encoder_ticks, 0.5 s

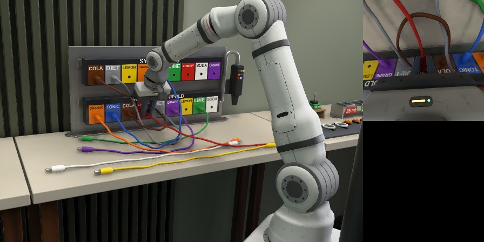R joints 10 20 98 -14 36 27, 659 -142 73, 41 -22 -89, 47 88 -1, 14. Torso joints 278. Base. Camera -145 845 421, 53 -80 -28, -82 -57 5
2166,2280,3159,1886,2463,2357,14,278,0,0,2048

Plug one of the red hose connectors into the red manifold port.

2174,2306,3125,1888,2455,2347,0,278,0,0,2048
